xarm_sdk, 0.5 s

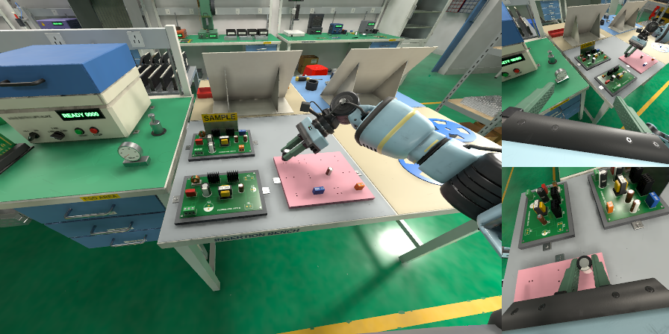R 640 -147 57, -4 70 -71, 100 5 0, 23. L 392 410 286, 71 -48 -52, -62 -77 -13, 110. Base. Head -3 45. Camera 223 -5 420, 70 -4 -71, -6 -100 0
right.set_servo_cartesian([640.1, -146.8, 56.6, -179.9, -44.5, 93.1])
right.set_gripper_position(181)
left.set_servo_cartesian([391.9, 409.8, 286.3, -166.0, -57.8, -50.8])
left.set_gripper_position(850)
base.move(0.0, 0.0, 0.0)
head.move(-3.2, 45.3)

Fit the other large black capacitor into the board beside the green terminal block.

right.set_servo_cartesian([601.2, -83.2, 106.3, -180.5, -44.6, 70.7])
right.set_gripper_position(0)
left.set_servo_cartesian([391.6, 409.9, 286.4, -165.9, -57.8, -50.9])
base.move(0.0, -0.1, 0.0)
head.move(-3.1, 45.3)
